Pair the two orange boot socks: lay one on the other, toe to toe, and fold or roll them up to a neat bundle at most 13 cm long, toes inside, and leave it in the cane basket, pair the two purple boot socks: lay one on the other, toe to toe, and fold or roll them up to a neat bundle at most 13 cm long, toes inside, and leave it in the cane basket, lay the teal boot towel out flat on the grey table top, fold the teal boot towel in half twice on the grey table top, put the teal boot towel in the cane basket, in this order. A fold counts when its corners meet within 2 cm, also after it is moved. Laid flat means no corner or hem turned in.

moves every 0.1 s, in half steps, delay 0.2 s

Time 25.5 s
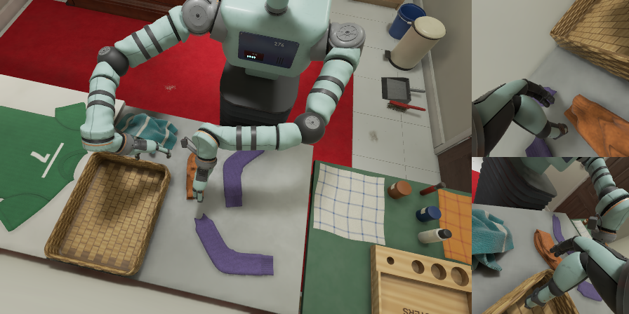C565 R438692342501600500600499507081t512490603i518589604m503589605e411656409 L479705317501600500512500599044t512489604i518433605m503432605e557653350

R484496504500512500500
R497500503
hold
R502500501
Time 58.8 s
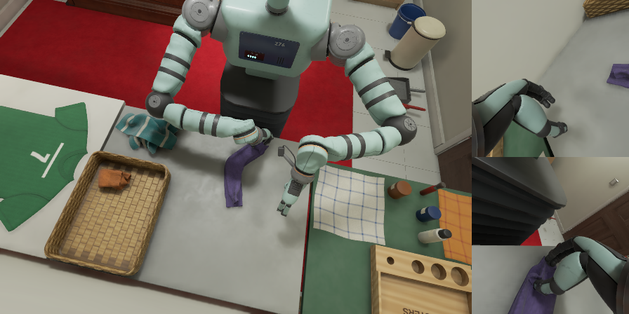C565 R536716367499600499588502547033t512514604i518559605m503559605e449673378 L549692304500600500534500594040t512487605i518435606m503434606e628653349

R496508499t500505500i500495500m500494500
R496508499t500505500i500495500m500494500
R496508499t500505500i500495500m500494500
Rt500505500i500494500m500494500
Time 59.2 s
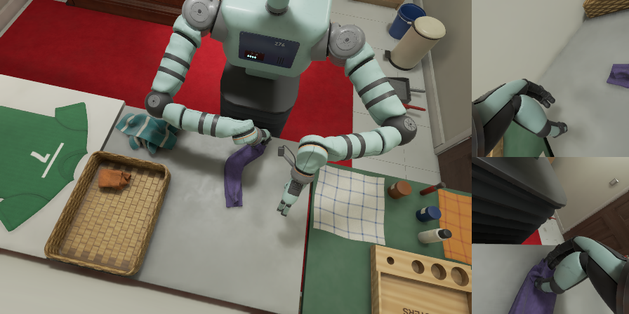C565 R535716367499600499588502547023t513517604i518553605m503552606e448673378 L549692304500600500534500594040t512487605i518435606m503434606e628653349

R496508501t500505500i500494500m500494500
R496508499t500506500i500494500m500494500
R496508499t500506500i500494500m500494499
Rt500506500i500493499m500493499
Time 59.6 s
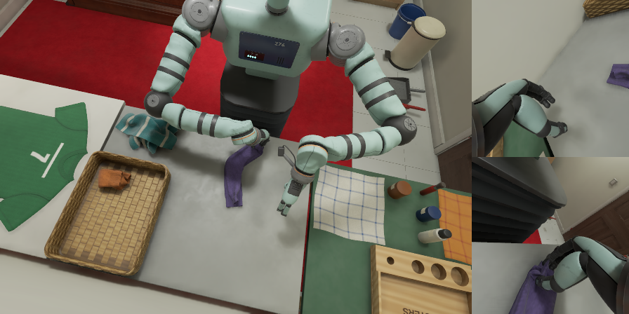C565 R535716367499600499588501547014t513520605i518548606m503546606e448673378 L549692304500600500534500594040t512487605i518435606m503434606e628653349

R496510501t500506500i500493498m500494499
R496510499t500506499m500498499
R496510499t501514497i499492497m501496498
R496506499t502520493i498489495m501494496
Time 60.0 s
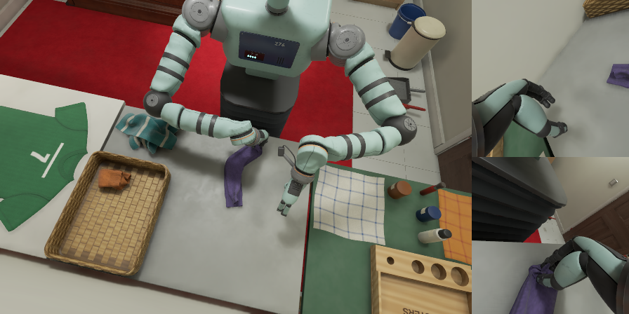C565 R534716366499600499588501547005t513524605i518541605m503541606e447673378 L549692304500600500534500594040t512487605i518435606m503434606e628653349

R493492496t502521493i498487494m501493496
R487472491m501492497
R479448480500496498500m500493497
R471436472500490500500t502520493i497487494
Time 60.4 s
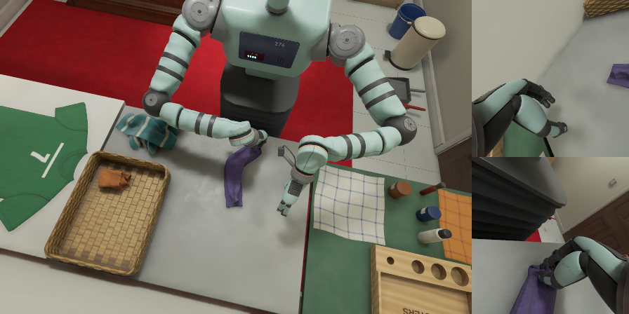C565 R532714365499600500588501547000t513527604i519540605m504539605e446670378 L549692304500600500534500594040t512487605i518435606m503434606e628653349

R463442464500478500500m499493496
R456456455502468500500i498486493
R455482449502468500500t502521493
R458504446500474500500
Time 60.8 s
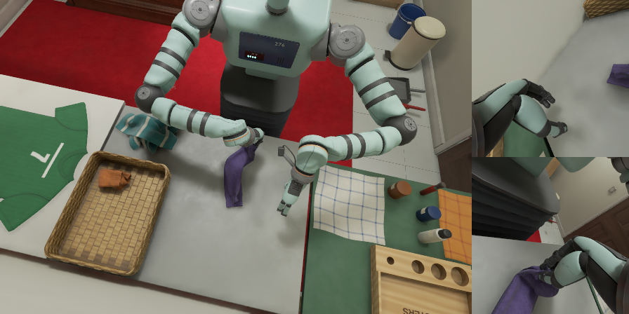C565 R525702358500600499582501557000t513528604i519539605m502538605e444660374 L549692304500600500534500594040t512487605i518435606m503434606e628653349

R466526451499486502500
R474542459499494502500t502520492
R483542471
R489532480m502494497
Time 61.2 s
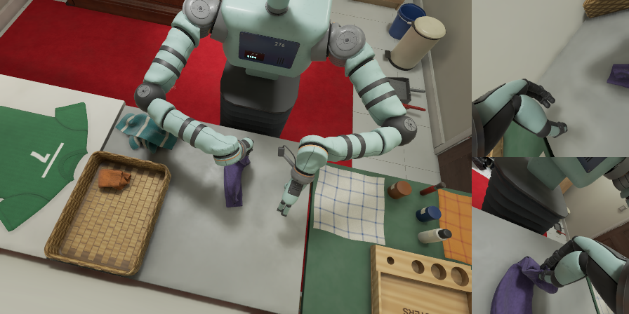C565 R516705345500600500571500570000t513528605i517541605m502538605e447660373 L549692304500600500534500594040t512487605i518435606m503434606e628653349

R494518491t501511496i500495498m501502500
R500506502t500493499i501517502m500515501
Rt500481500i500528501m499528500
R501500506t500478500i499528499m500530500
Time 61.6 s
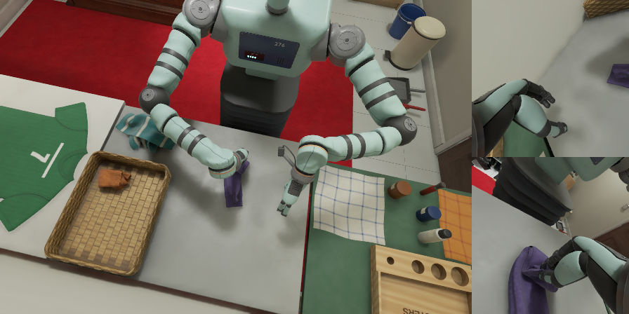C565 R515709342499600500571500570000t513529604i518542605m504540606e448662373 L549692304500600500534500594040t512487605i518435606m503434606e628653349

R501500506i499518498m500519499
R501502506t500493500i500507499
R501502506
R501502504
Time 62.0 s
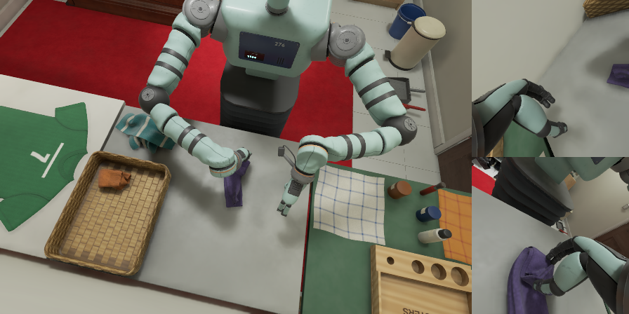C565 R515709343499600500571501570049t513509604i517570605m503570605e448662373 L549692304500600500534500594040t512487605i518435606m503434606e628653349

R497508495
R490514484
R482514467
R474508453
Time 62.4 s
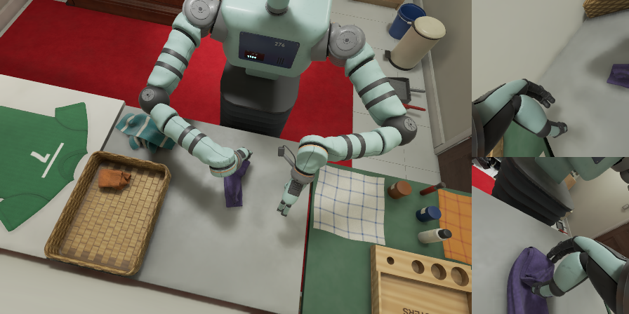C565 R515710342499600500571501570051t513507604i518571605m503571605e448663373 L549692304500600500534500594040t512487605i518435606m503434606e628653349

R470500445
R469492448
R469464466498502500500
R466440486498508500500 L497502503t500502500i500498500m500498500
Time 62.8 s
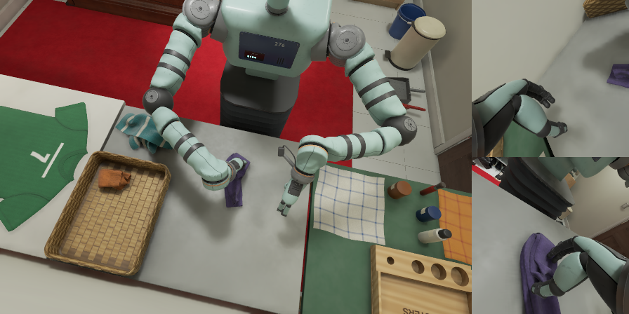C565 R508710330500600500571500570051t513507604i518571605m503571605e453661370 L549692304500600500534500594040t512487605i518435606m503434606e628653349

R453442501498518500500 L479508507500496500500
R443460512500530500500 L459514510500492500500
R438474515500536500500 L439522512500488500500
R438482515502536500500t500498500i500503500m500503500 L424530516500486500500
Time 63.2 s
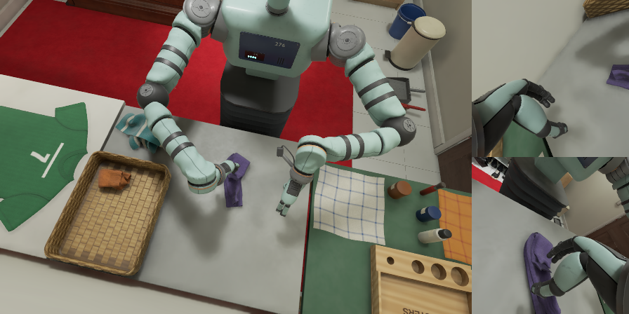C565 R500700329499600499578501563051t513507604i518571605m503571605e442654374 L546693304500600500532500595043t512488605i518433606m503432606e624654347

R440486514502536500500t500492500i500508500m500508500 L420530517500484500500
R442486516500536500500t500487500i500513500m500513500 L420532519500482500500
R443484518500536500500t500484499i500513500m500516500 L420530519498484500500
R440486516500536500500 L422528517498484500500
